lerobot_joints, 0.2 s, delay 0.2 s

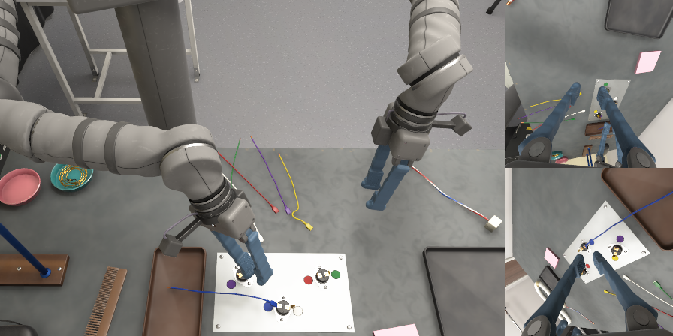R joints 69 12 -76 75 75 -78 -41, 684 56 87, 43 28 -86, -70 -50 -51, 18. L joints 71 50 -68 86 112 -97 -48, 623 297 131, 17 -21 -96, 92 -33 23, 36. Camera 950 -39 805, -54 17 -82, 30 95 0
{"right_j1.pos": 69.0, "right_j2.pos": 11.7, "right_j3.pos": -75.8, "right_j4.pos": 74.6, "right_j5.pos": 75.0, "right_j6.pos": -78.2, "right_j7.pos": -40.7, "right_grip.pos": 15, "left_j1.pos": 70.9, "left_j2.pos": 50.3, "left_j3.pos": -68.1, "left_j4.pos": 86.3, "left_j5.pos": 111.9, "left_j6.pos": -97.3, "left_j7.pos": -48.2, "left_grip.pos": 29}

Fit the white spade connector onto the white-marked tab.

{"right_j1.pos": 72.1, "right_j2.pos": 8.0, "right_j3.pos": -77.7, "right_j4.pos": 70.6, "right_j5.pos": 86.1, "right_j6.pos": -86.3, "right_j7.pos": -58.8, "right_grip.pos": 15, "left_j1.pos": 67.5, "left_j2.pos": 57.1, "left_j3.pos": -69.0, "left_j4.pos": 112.3, "left_j5.pos": 84.7, "left_j6.pos": -89.1, "left_j7.pos": -24.5, "left_grip.pos": 29}
